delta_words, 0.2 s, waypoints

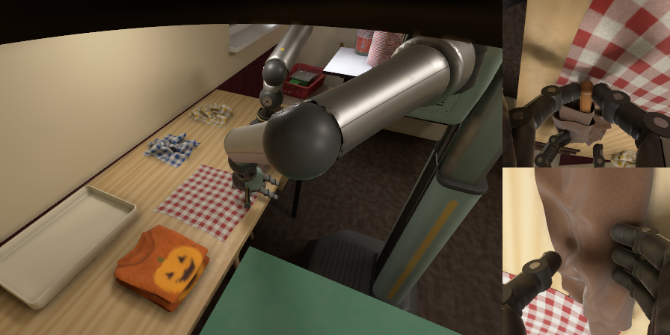R 15 626 834, -22 97 3, 97 22 -8, 46, tips 0 -32 145, 23 30 147, 0 32 147, -23 31 147. L 1 640 658, 8 89 45, -100 4 9, 6, tips 0 13 144, 23 -84 143, 0 -11 145, -23 -87 141. Base. Camera 1446, 0 64 77, 100 -1 0

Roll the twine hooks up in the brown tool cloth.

R down 3 tipaway 0 open 1t500500500i500500500m500502500r500504501 L away 5 close 6t500484493i500495496m500524487r500497499
